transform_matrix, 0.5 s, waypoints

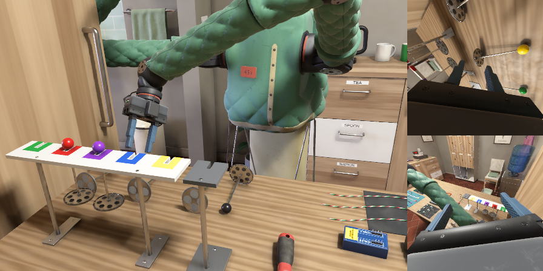R 538 -203 565, 80 54 -26, 59 -77 22, 110. L 717 -144 129, 60 9 -80, -73 47 -50, 47. Camera 1350 398 495, -81 -44 -39, -46 89 -5
right matrix: 0.083 0.593 0.801 0.538 0.334 -0.774 0.538 -0.203 0.939 0.223 -0.263 0.565; gripper: 0.110
left matrix: -0.330 -0.729 0.600 0.717 -0.878 0.470 0.088 -0.144 -0.346 -0.498 -0.795 0.129; gripper: 0.047

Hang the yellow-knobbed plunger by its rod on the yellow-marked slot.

right matrix: 0.083 0.593 0.801 0.539 0.335 -0.773 0.538 -0.203 0.938 0.224 -0.263 0.565
left matrix: -0.763 -0.423 0.489 0.695 -0.447 0.892 0.073 -0.134 -0.467 -0.163 -0.869 0.106
